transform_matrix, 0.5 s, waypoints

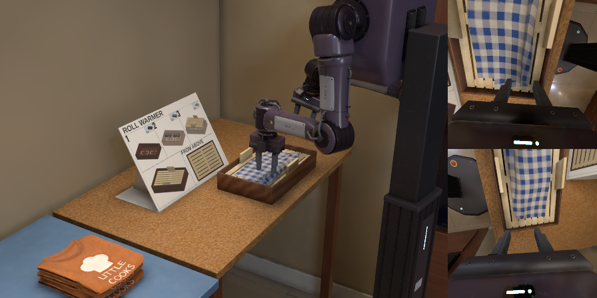R 380 -108 182, 20 5 -98, 96 18 21, 50. L 351 134 99, 1 0 -100, -98 -19 -1, 45. Base. Camera -793 1605 1002, 61 -68 -41, -74 -67 0
right matrix: -0.182 0.962 0.203 0.380 0.983 0.176 0.045 -0.108 0.008 0.208 -0.978 0.182; gripper: 0.050
left matrix: 0.186 -0.983 0.007 0.351 -0.983 -0.186 0.003 0.134 -0.002 -0.008 -1.000 0.099; gripper: 0.045
base: 0.000 0.000 0.000

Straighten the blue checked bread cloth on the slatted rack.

right matrix: -0.182 0.962 0.203 0.380 0.983 0.176 0.045 -0.108 0.007 0.208 -0.978 0.182
left matrix: 0.185 -0.983 -0.003 0.351 -0.983 -0.185 -0.003 0.133 0.003 0.003 -1.000 0.072; gripper: 0.035
